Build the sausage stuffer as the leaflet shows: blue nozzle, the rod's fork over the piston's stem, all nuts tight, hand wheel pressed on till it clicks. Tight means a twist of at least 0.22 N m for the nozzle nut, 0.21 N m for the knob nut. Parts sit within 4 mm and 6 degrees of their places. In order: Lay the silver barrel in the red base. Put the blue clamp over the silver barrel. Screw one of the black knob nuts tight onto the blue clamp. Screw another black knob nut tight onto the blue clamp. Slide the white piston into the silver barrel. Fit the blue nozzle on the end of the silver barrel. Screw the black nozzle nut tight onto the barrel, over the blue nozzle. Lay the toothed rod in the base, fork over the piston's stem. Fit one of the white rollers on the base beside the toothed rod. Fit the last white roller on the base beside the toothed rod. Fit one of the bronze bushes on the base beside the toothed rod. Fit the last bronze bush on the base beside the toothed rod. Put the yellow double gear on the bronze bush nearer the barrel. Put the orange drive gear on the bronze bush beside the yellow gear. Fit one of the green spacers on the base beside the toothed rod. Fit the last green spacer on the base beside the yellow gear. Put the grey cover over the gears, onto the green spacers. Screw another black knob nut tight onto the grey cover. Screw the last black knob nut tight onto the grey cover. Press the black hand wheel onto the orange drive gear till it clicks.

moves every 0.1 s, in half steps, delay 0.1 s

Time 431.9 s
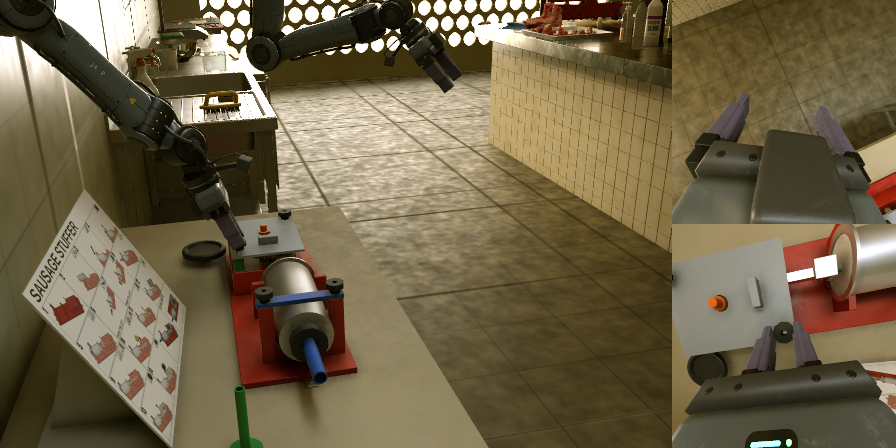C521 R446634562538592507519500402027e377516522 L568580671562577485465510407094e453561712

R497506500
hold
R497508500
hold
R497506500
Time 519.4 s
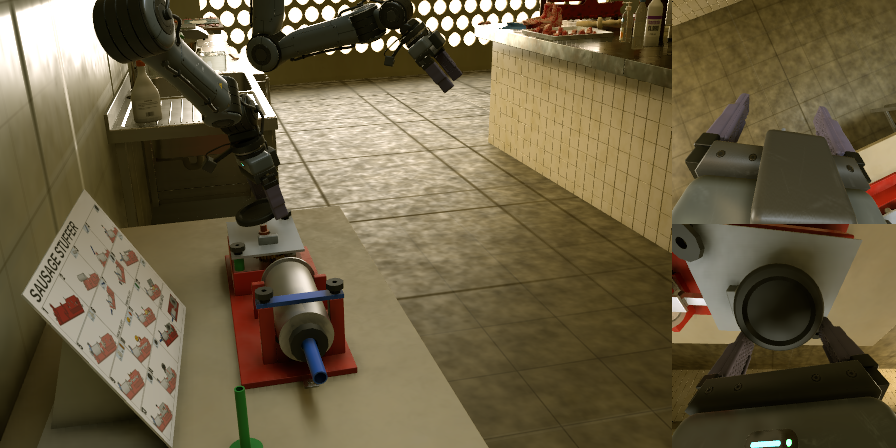C521 R460628590525596512456500590092e424525512 L568580671562577485465510407094e453561712

R499508499
R500504500
R501500501
R506500503
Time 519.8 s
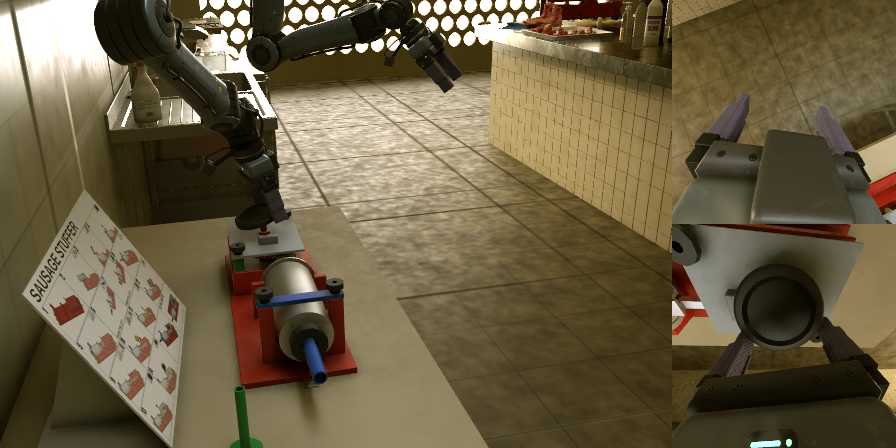C521 R460630590525596512456500590092e424526512 L568580671562577485465510407094e453561712

R507500504
R504502501
R501504501499500504500
R503506503496500513500
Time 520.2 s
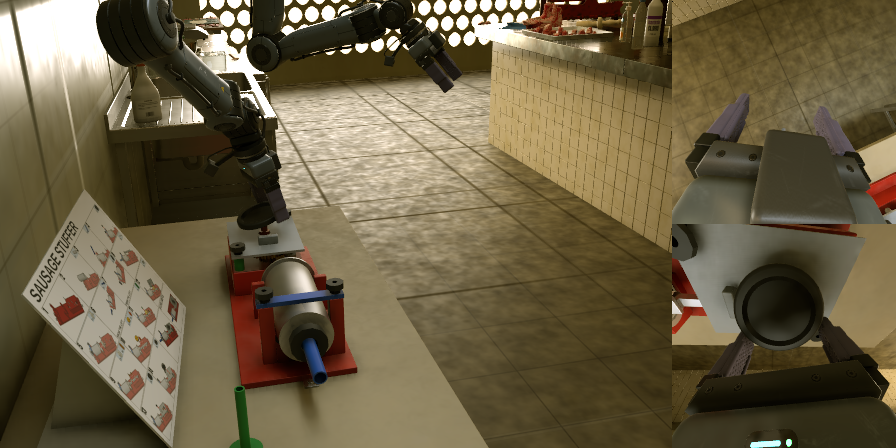C521 R461630590524596512456500590092e425527513 L568580671562577485465510407094e453561712

R503508503491500519500
R503510503489500520500
R500510500489500520500
R500508500491500522500
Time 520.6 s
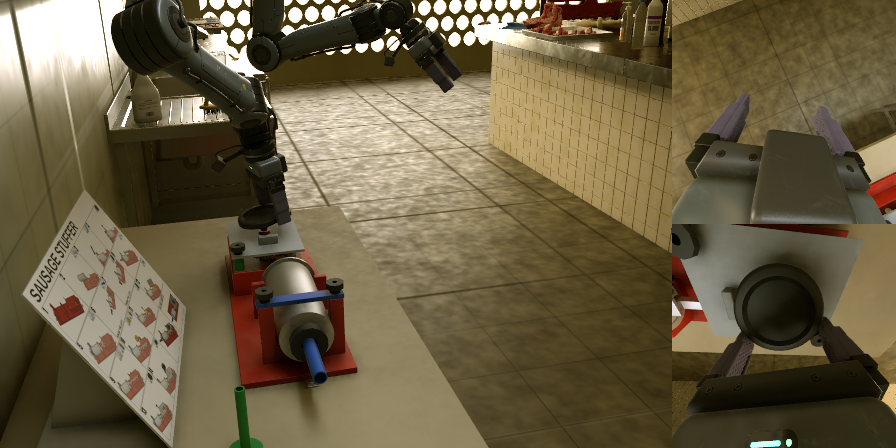C521 R462632591512599505455500589092e431532517 L568580671562577485465510407094e453561713

R500508500492500517500
R501510499493502513500
R500510497495502509500
R499508499
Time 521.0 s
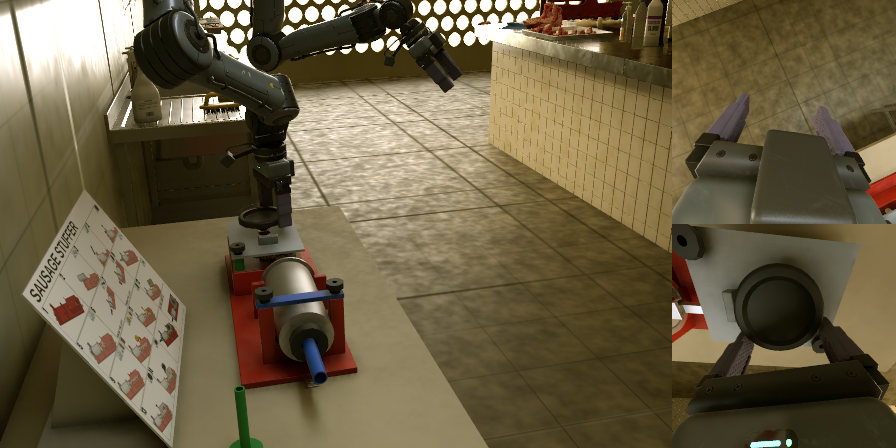C521 R462634591500600500456500590092e436537523 L568580671562577485465510407094e453561713

hold
R500502500
hold
hold
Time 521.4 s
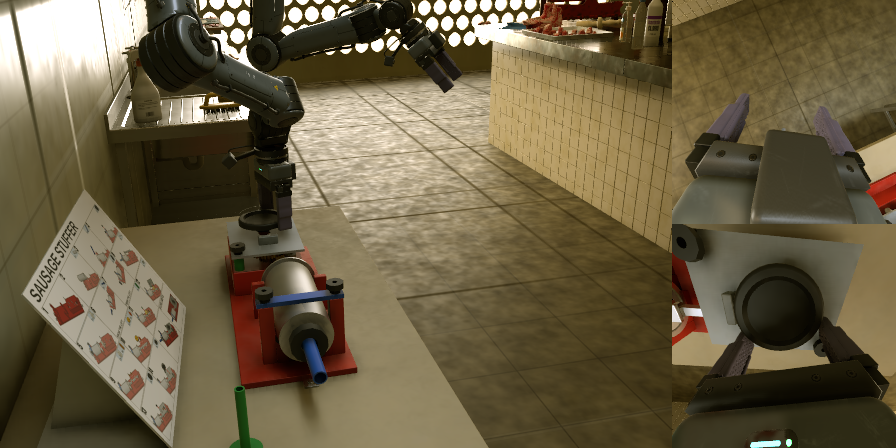C521 R462635591499600499456500590092e436538523 L568580671562577485465510407094e453561712

R500504500
R500508500
R499512501
R499516501
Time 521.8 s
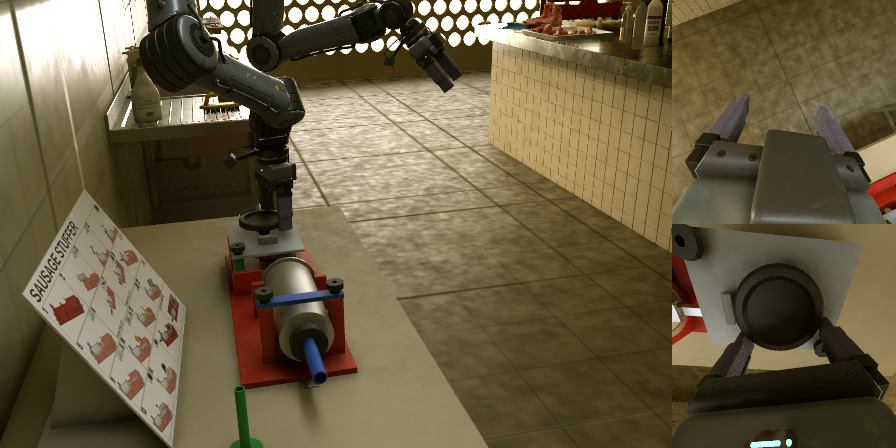C521 R462635591499600499456500590092e436538524 L568580670562577485465510407094e453561712

R497518500
R496518499
hold
hold
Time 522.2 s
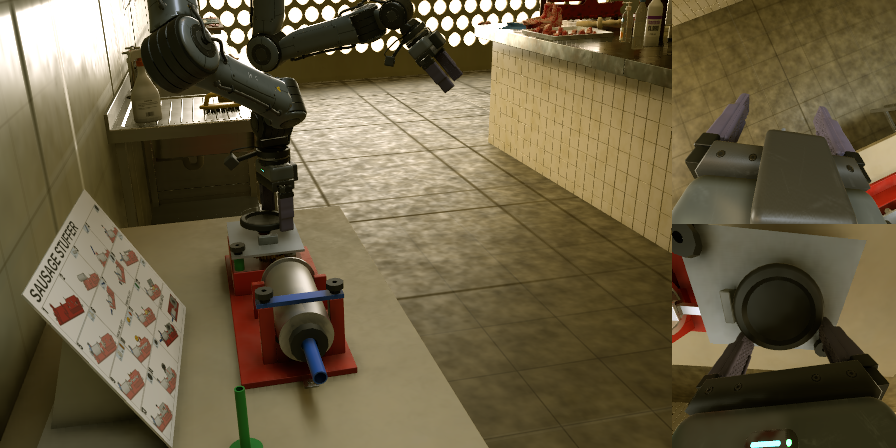C521 R463636591499600499456500590092e436538524 L568580670563577485465510407094e453561712

R493510499
R493504499e501492493
R493498499
R496494499
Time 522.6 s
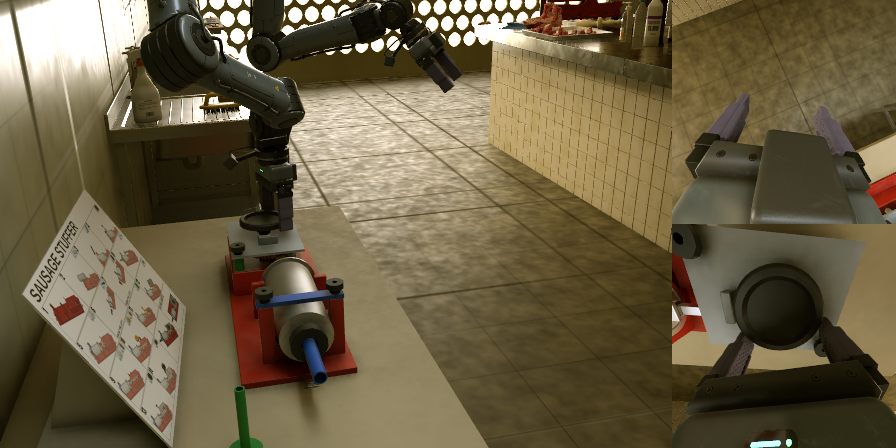C521 R462635591500600499456501590092e437537523 L568580671562577485465510407094e453561712

R497490500
R497492500
R499492501
hold
hold
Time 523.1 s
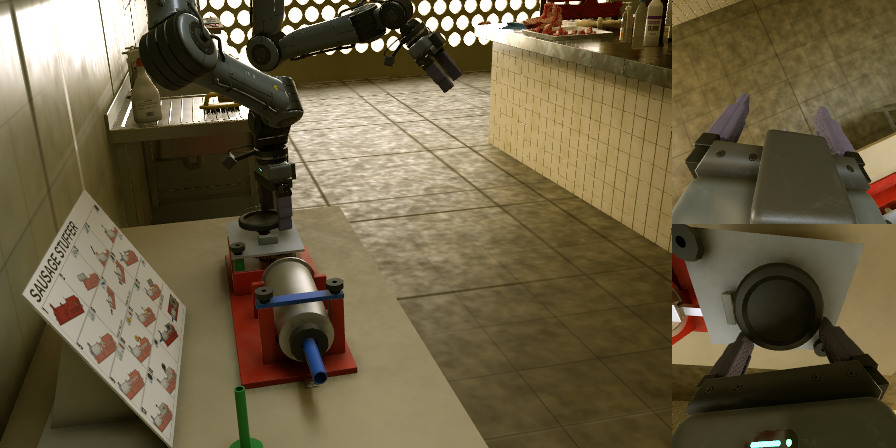C521 R462635591500600499456501590091e436537523 L568580671562577485465510407094e453561712

R500496500
R500500500501500501510
hold
R499500501499500501500
hold
R500500500500500500500
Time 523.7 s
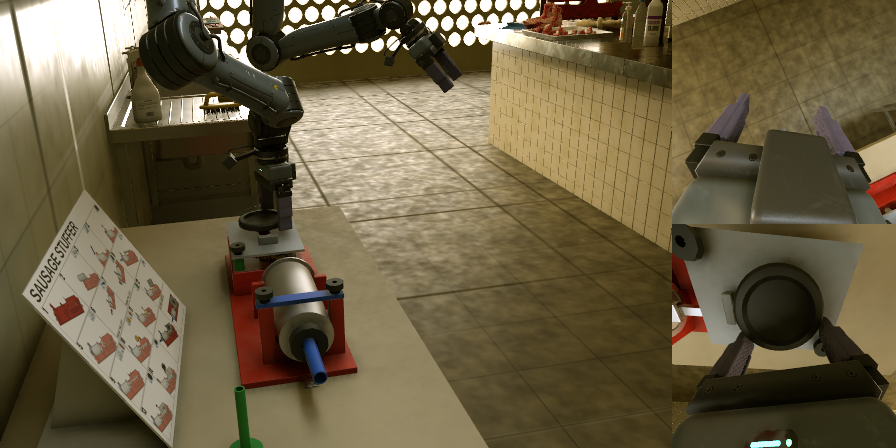C521 R462635591500600499456500590094e437537523 L568580671562577485465510407094e453561713

hold
hold
hold
hold
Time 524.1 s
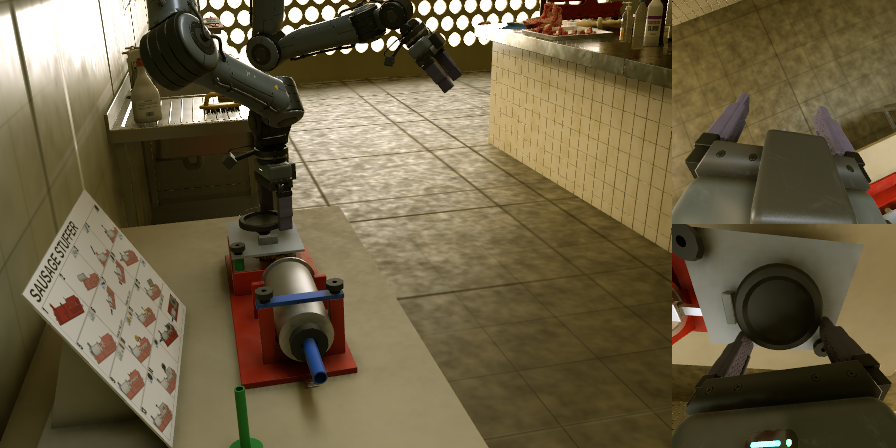C521 R462635591500600500456500590094e437537523 L568580671562577485465510407094e453561713

R504486501
R510468504
R518448501
R522434494500500500491
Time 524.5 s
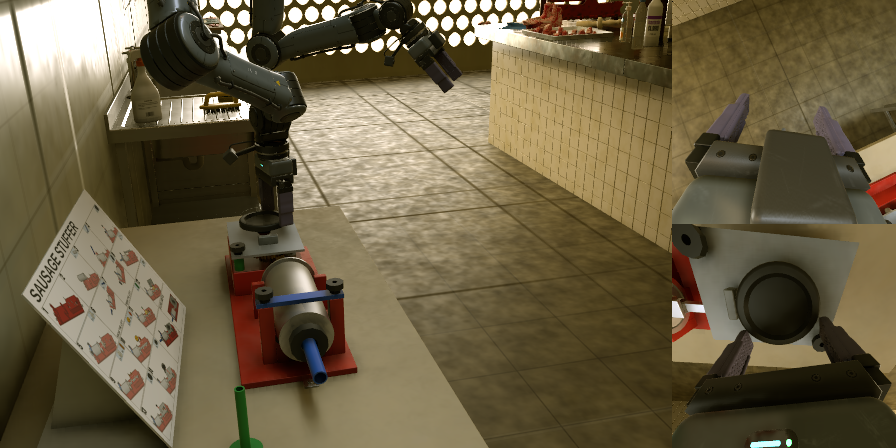C521 R464628591500600500456500590094e438536523 L568580671562577485465510407094e453561713

R523422478e535470481
R524416462500500500484e554442466
R526414458e562424460
R523418458499500501497e557418463
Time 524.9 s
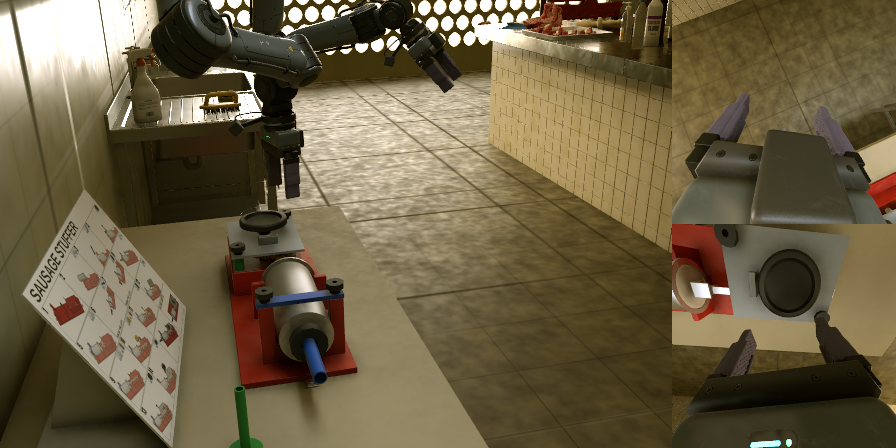C521 R470610585501600500456500590078e447525516 L568580671562577485465510407094e453561712

R517434467e543428472
R512452476e526446481
R505476489e514470491
R501494496
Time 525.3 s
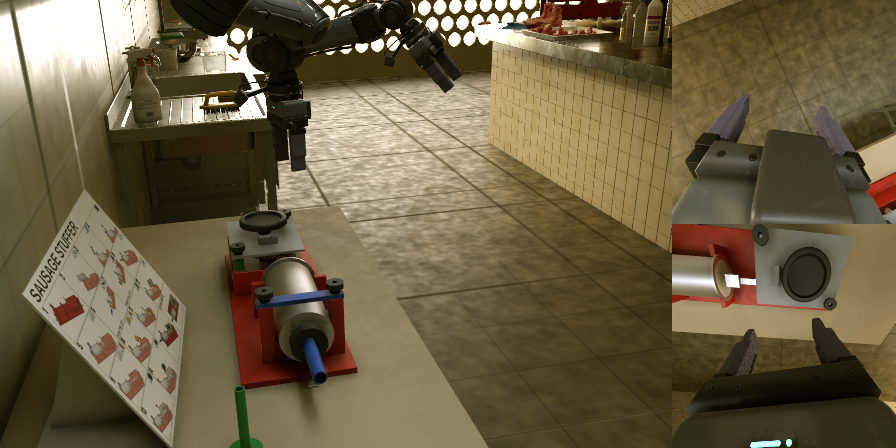C521 R472599579500600500456501590075e454513511 L568580670563577485465510407094e453561712

R500500500
hold
hold
hold
